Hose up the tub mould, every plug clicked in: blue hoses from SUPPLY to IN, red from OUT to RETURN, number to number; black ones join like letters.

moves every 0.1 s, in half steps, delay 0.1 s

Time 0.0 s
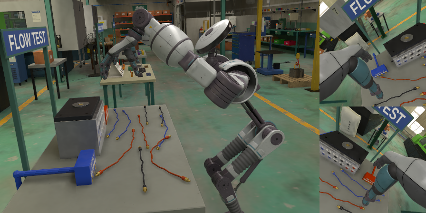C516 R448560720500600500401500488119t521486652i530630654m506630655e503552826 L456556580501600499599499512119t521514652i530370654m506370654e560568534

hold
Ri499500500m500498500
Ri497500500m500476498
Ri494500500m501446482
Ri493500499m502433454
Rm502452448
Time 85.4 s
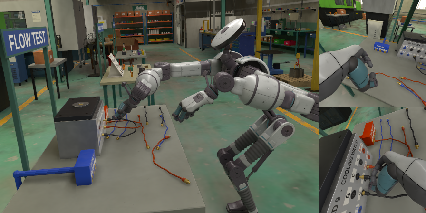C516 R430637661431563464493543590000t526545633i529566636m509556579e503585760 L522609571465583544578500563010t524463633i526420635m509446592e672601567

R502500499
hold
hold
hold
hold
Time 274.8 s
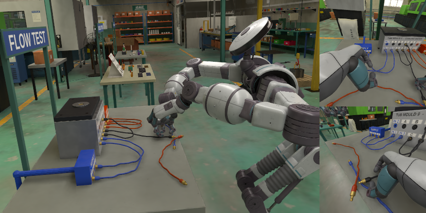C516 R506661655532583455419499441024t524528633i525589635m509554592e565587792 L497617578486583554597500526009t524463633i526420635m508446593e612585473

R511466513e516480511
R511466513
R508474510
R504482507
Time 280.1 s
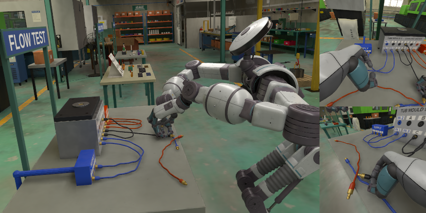C516 R504665654536583457423500436000t526539632i529560633m509554584e562590790 L497617578486583554597500526009t524463633i526420635m508446593e612585473

Rt500514494m500500496
R500504500m500501497
R496502501m500501498
R489500504
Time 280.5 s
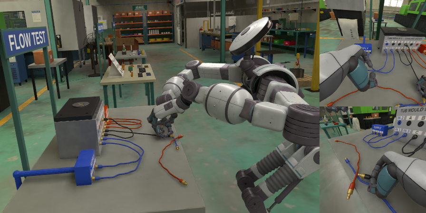C516 R504665654536583457423500436000t526539632i529560633m509555580e562590790 L497617578486583554597500526009t524463633i526420635m508446593e612585473

R479496507m500501499
R469492508
R463486510
R463478510e494496496
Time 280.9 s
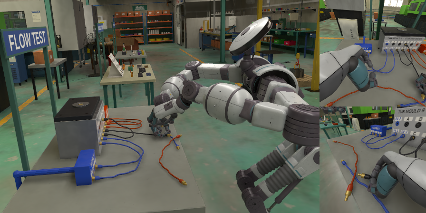C516 R499664656536583457423500436000t526539632i529560634m509556579e561591789 L497617578486583554597500526009t524463633i526420635m508446593e612585473

R470466510e494484496
R478458505
R491456503
R496460501
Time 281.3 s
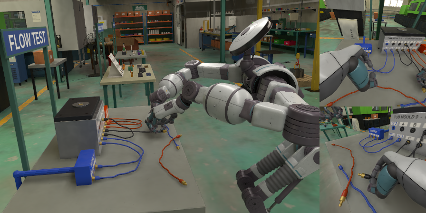C516 R494657657535583457423500436000t526539632i529560634m509556579e561589789 L497617578486583554597500526009t524463633i526420635m508446593e612585473

R498470501
R500480500
hold
hold
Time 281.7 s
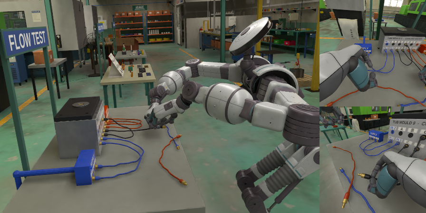C516 R494652657535583457423500436000t526539632i529560634m509556579e561587789 L497617578486583554597500526009t524463633i526420635m508446593e612585473

hold
R497496499500504500500
R494490500502510499500
R491482499502518499500
R489476497503526497500e502448499
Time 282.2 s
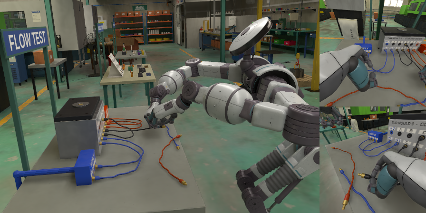C516 R493651657534583456420501440000t526539632i529560634m509556579e561584789 L497617578486583554597500526009t524463633i526420635m508446593e612585473

R484468497505532496500
R480462498506538498500
R482464497506540498500
R482462496506540498500
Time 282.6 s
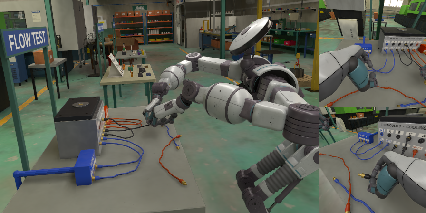C516 R490645657525584451409504460000t526539632i529560634m509556579e562572788 L497617578486583554597500526009t524463633i526420635m508446593e612584473

R480462496505540496500
R480462496505542496500e494466489
R480462496504542494500
R482462496504542494500
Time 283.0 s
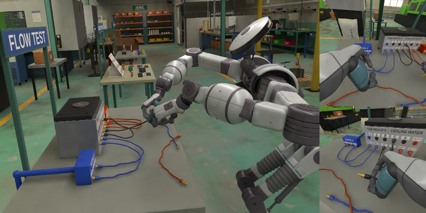C516 R486638656515585449402507483000t526539632i529560634m509556579e561566787 L497617578486583554597500526009t524463633i526420635m508446593e612585473

R482462496504540494500
R482462496503540495500
R481462494503540495500
R481464494504540494500e476462466
